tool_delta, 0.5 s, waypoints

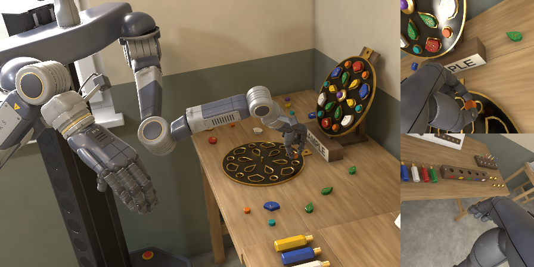R -186 439 633, 0 100 0, 85 0 -53, 96, tips 15 -12 123, 21 106 124, 4 106 125, -13 107 122, -28 104 102. L 206 705 1137, 0 100 0, -83 -1 -56, 3, tips 15 -35 124, 15 -62 125, 7 -45 62, -10 -43 56, -22 -42 51. Base. Camera 752, -6 47 88, 99 12 0

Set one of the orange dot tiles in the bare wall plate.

R500500500500500500500 L497495512500500500497t502483494i503516494m500500500r500500500l501501501 B500500500
